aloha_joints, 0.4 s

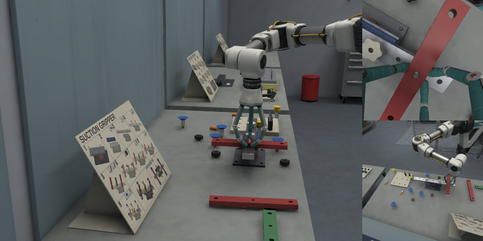R joints 77 76 -88 118 -99 84 159, 381 -323 117, -1 -4 -100, 45 89 -4, 28, tips 0 -33 199, 11 10 197, -10 10 197. Torso joints 453. Base. Camera 969 981 603, -25 -93 -27, -97 26 0
[1.348, 1.319, -1.533, 2.051, -1.735, 1.475, 2.777, 0.16, 0.000, -0.033, 0.199, 0.011, 0.010, 0.197, -0.010, 0.010, 0.197, 0.453, 0.000, 0.000, 0.000]

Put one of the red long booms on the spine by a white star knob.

[1.337, 1.316, -1.536, 2.048, -1.745, 1.464, 2.778, 0.08, 0.000, 0.000, 0.189, 0.011, -0.011, 0.193, -0.011, -0.012, 0.193, 0.453, 0.000, 0.000, 0.000]
